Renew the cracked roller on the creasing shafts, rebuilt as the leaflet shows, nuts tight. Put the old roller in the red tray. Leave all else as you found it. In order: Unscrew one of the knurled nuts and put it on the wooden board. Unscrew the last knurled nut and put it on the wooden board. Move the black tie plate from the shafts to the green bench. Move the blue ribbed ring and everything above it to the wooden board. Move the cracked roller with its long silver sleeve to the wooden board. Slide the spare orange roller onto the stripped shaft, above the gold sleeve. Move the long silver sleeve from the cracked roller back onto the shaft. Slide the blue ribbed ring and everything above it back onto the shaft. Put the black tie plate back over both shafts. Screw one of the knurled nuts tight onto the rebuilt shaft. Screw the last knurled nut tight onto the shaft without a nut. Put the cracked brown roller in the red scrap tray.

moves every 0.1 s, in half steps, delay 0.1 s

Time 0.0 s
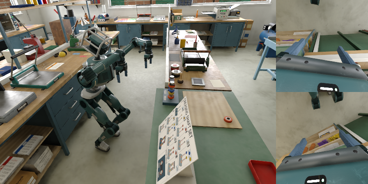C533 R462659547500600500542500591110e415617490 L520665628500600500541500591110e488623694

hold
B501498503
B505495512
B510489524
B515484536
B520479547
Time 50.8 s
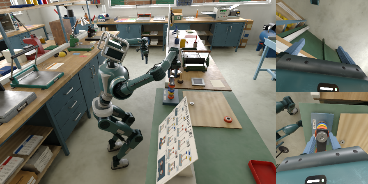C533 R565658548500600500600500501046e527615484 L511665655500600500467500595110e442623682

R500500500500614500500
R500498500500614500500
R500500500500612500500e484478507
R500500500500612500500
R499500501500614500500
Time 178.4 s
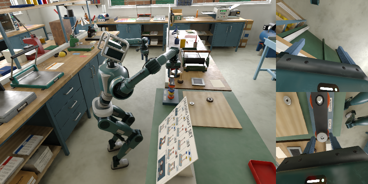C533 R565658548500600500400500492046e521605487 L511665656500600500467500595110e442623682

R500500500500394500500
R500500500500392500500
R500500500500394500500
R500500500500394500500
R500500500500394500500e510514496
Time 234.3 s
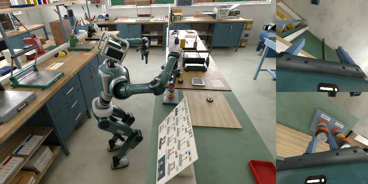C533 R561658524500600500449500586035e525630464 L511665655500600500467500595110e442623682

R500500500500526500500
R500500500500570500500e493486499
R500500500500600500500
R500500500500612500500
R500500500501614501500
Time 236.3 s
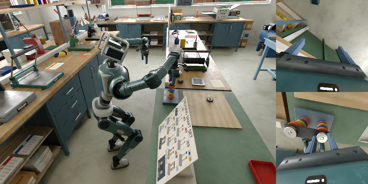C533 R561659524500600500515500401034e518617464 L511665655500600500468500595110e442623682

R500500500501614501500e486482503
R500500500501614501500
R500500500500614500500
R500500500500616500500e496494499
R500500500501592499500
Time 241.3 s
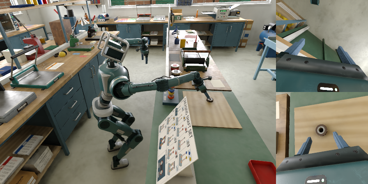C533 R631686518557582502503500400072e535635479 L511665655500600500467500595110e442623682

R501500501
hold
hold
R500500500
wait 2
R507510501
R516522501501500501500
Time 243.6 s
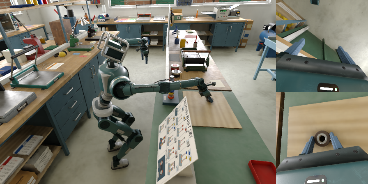C533 R641699519558582503505500400051e540645489 L511665655500600500467500595110e442623682

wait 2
R500484500
R499466499
R492448489501508499500
R479444473500518500500
R465436453500526500500
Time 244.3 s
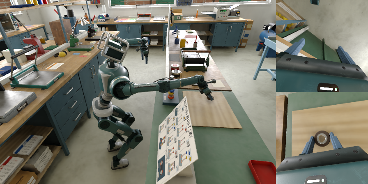C533 R640691517558581501501501400051e539642488 L511665656500600500467500595110e442623682

R455430440500532500500e468442450
R446426432500534500500e465444448
R444428432499534501500e466466446
R444430429499534501500e466474449
R444432429500534500500
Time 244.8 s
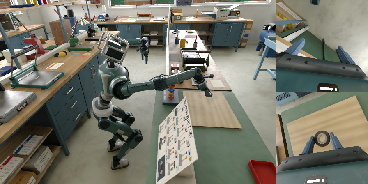C533 R627673501556581484473500404051e532630475 L511665655500600500467500595110e442623682

R441430429501536501500
R441430429500536503500
R441430429499534501500
R441432429499534501500e472488469
R441432429500536500500e473492473
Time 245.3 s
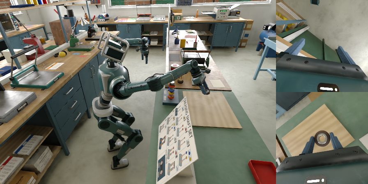C533 R612655483549581468445501417051e522623464 L511665655500600500467500595110e442623682

R441434432501536501500
R442434433499536501500
R446440438499534501500
R461458455499526501500
R477474474500518500500
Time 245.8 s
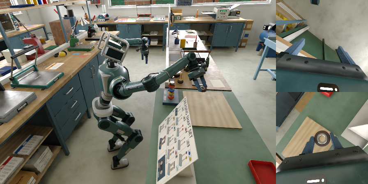C533 R598639466537581455422501438051e516620458 L511665655500600500467500595110e442623682

R490488490500510500500
hold
hold
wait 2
B498499501
B496497502
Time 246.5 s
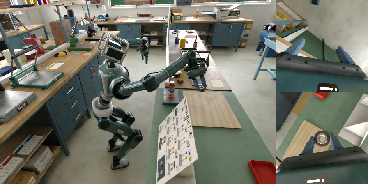C533 R596636464534581453418501443051e515619458 L511665655500600500467500595110e442623682

B494495504
B492493505
B490491507
B488489508
B487488509
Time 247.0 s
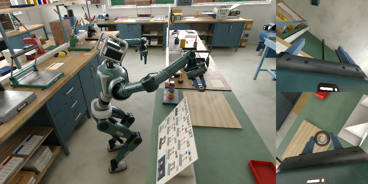C533 R595636462534581453419500441051e514619456 L507665653500600500466500594110e437623678

B485486510
B483484512
B480483513
B479481514
B477480515
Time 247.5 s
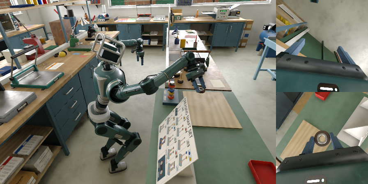C533 R593637459536582455421500438051e512619449 L497665646500600500462500593110e427623668

B476478516
B474476517
B472474519
B471473520
B469472521
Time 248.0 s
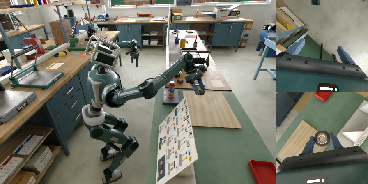C533 R590636453539581457425500433051e510619438 L483665634500600500457500590110e412623652

B468471522
B466469523
B465468523
B464467524
B463466525
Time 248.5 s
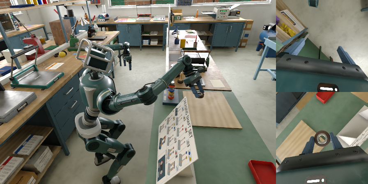C533 R587636445542581460431500428051e508619424 L466665617500600500450500586110e393623629

B462464527
B460463527
B459462528
B458461528
B458460529
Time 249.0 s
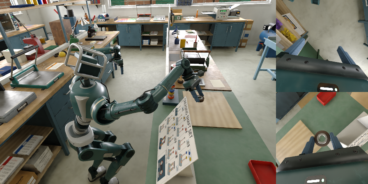C533 R584636436546581465438500421051e508619407 L447665595500600500441500581110e373623600

B457460529
B456460530
B456459530
B455458531
B454457531
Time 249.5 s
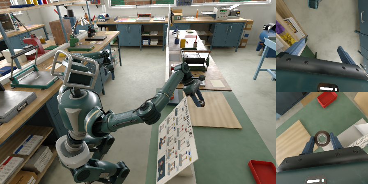C533 R581636425550581470447500415051e509619388 L428665568500600500433500574110e354623565

B454457531
B454457531
B454456532
B453456532
B453456532
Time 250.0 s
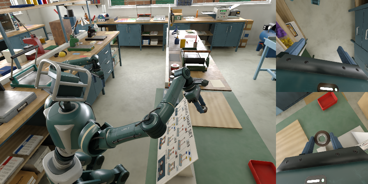C533 R581636413553581476457500410051e513619368 L412665537500600500425500566110e339623526

B453456532
B454456532
B454457532
B454457531
B454457531
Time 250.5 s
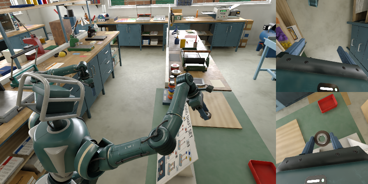C533 R581636401555581482468500405051e519619348 L399665504500600500418500557110e327623485

B454457531
B454458531
B455459531
B456459530
B457460529
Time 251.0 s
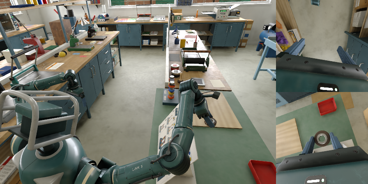C533 R583636389557581488479500402051e527619330 L390665471500600500412500547110e321623443

B458461529
B459461528
B459462528
B460463527
B461464526
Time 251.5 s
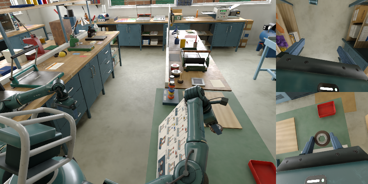C533 R586636379558581494490500401051e537619314 L385665440500600500407500537110e320623405

B463465525
B464467525
B465468524
B466469523
B468470522
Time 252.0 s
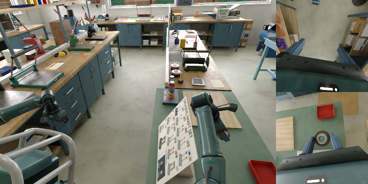C533 R589636370558581500499500400051e546619301 L383665412500600500404500529110e322623371

B469472521
B471473519
B472475518
B474476518
B475478517
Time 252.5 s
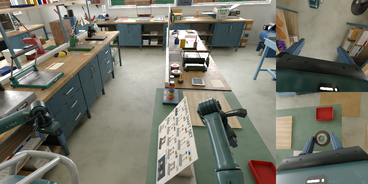C533 R592636362558581504507501400051e555619291 L384665389500600500402500521110e326623344

B477479515
B479481514
B481483513
B483484512
B484486510
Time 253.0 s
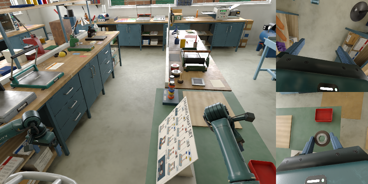C533 R595636358557582507512501401051e562619284 L386665373500600500401500516110e330623324

B486488509
B488490508
B490491507
B492493505
B494495504
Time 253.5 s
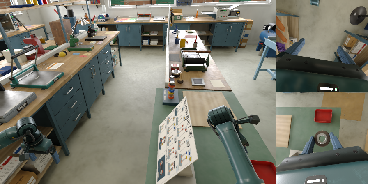C533 R597636355557581509515501401051e566619280 L387665363500600500401500513110e333623313

B497496503
hold
hold
hold
hold
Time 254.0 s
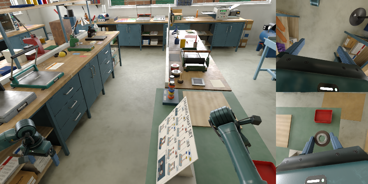C533 R598637354557582510516501401051e567619279 L388665361500600500401500512110e334623310

hold
R513510501500498500500
R527522504499494499500
R548540506499490499500
R564554504500490500500
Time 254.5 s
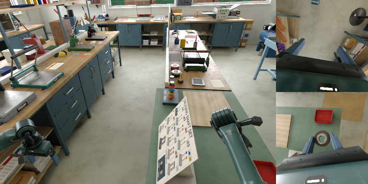C533 R600639355557581511518500402051e568621279 L388665361500600500401500512110e334623310

R572566502501490501500
R575572502500488500500
R574574500501488499500
R572576499501490499500
R571576497501490499500
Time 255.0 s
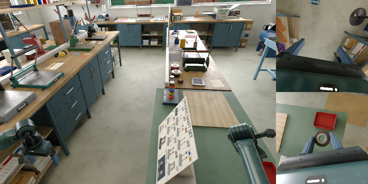C533 R618656355556582516528500404051e574630275 L388665361500600500401500512110e334623310

R571576497500490500500
R572572499500490500500
R575570504501492499500
R576562512501492499500
R573548517500494500500
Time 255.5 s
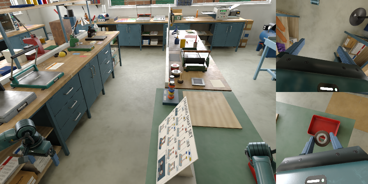C533 R638676355554582521536500407051e576639276 L388665361500600500401500512110e334623310

R559530520500494500500
R540514520501496499500
R518504513
hold
hold
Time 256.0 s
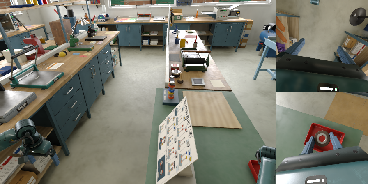C533 R651684359553581523540500408051e571644290 L388665361500600500401500512110e334623310

hold
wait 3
R499516501
R499532501
R500548500
R499552499
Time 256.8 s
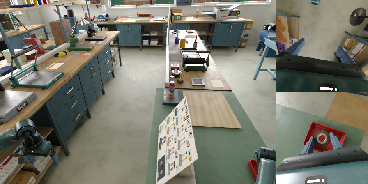C533 R651687359554581523540500408051e572645290 L388665361500600500401500512110e334623310

R499548501
R500540500
R500528500
R499520499
hold
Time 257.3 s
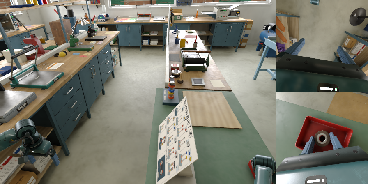C533 R651698359554581523540500408051e573650289 L388665361500600500401500512110e334623310

hold
hold
hold
R501498501500500500512
hold
hold
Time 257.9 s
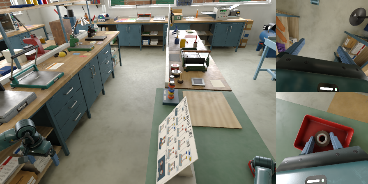C533 R651699359554581523540500408056e573650289 L388665361500600500401500512110e334623310

hold
hold
hold
R490486496
R479468490
R469452486
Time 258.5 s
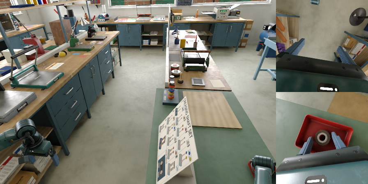C533 R649697359553581523540500408063e574649288 L388665361500600500401500512110e334623310

R463444483
R463440483
R468436484
R470428487
R473422487
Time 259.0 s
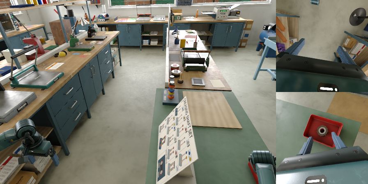C533 R640682355554581523540500408063e577643275 L388665361500600500401500512110e334623310

R479432490
R486452494
R493476499
hold
hold
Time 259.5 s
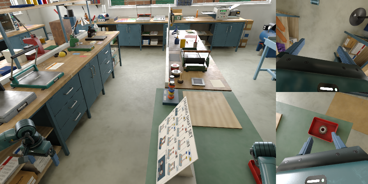C533 R636669353553581523540500408063e577639273 L388665361500600500401500512110e334623310

hold
R500500500
hold
hold
hold
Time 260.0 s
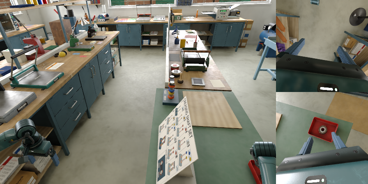C533 R636669353553581523540500408063e577639273 L388665361500600500401500512110e334623310

hold
hold
hold
hold
hold
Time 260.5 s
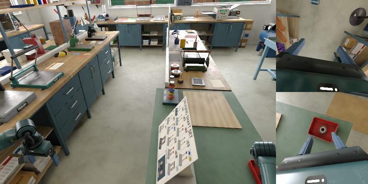C533 R636669353553581523540500408063e577639273 L388665361500600500401500512110e334623310

done
